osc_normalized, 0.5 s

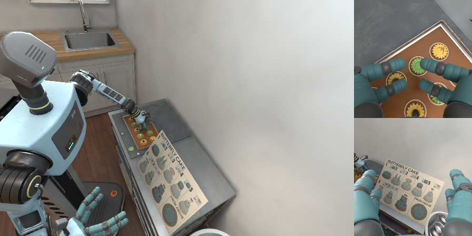R 329 -267 400, 64 77 -7, 76 -60 26, 112, tips 19 -66 131, 19 66 131, -19 66 131, -19 -66 131. L 393 358 59, 61 -7 -79, -10 -99 1, 17, tips 19 17 109, 19 -16 109, -19 -16 109, -19 16 109. Base. Camera 455 -445 988, 10 70 -71, 99 -1 14

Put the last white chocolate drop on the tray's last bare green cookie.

[0.000, 0.000, 0.000, 0.000, 0.000, 0.000, -1.00, 0.000, 0.000, 0.000, 0.000, 0.000, 0.000, 0.000, 0.000, 0.000, 0.000, 0.000, 0.000, -0.073, -0.504, 0.011, 0.010, 0.048, -0.530, 0.70, 0.000, 0.000, 0.000, 0.000, 0.000, 0.000, 0.000, 0.000, 0.000, 0.000, 0.000, 0.000, 0.000, 0.000, 0.000]
